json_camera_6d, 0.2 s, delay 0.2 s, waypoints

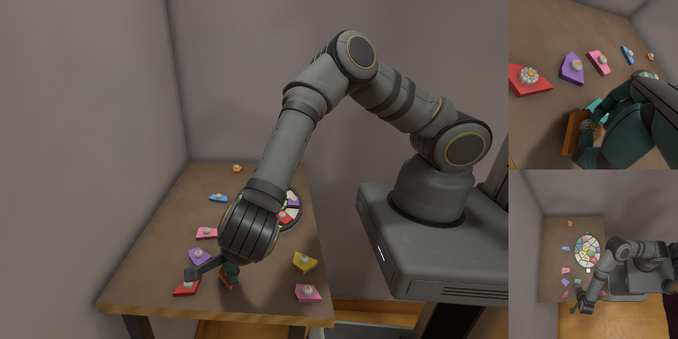R -46 197 505, 1 88 47, -27 -45 85, 6, tips 14 25 90, 15 50 92, 5 37 59. Base. Camera 1289, -1 -88 -47
{"arm": {"position": [-0.046, 0.197, 0.505], "rotation": [-0.961, 0.139, -0.238, -0.275, -0.447, 0.851], "gripper": 0.006, "thumb": [0.014, 0.025, 0.090], "index": [0.015, 0.050, 0.092], "middle": [0.005, 0.037, 0.059]}, "base": [0.000, 0.000, 0.000]}

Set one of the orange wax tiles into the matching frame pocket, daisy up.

{"arm": {"position": [-0.022, 0.164, 0.525], "rotation": [-0.961, 0.142, -0.238, -0.277, -0.445, 0.851], "gripper": 0.003, "thumb": [0.014, 0.027, 0.090], "index": [0.015, 0.048, 0.091], "middle": [0.005, 0.037, 0.059]}, "base": [0.000, 0.000, 0.001]}
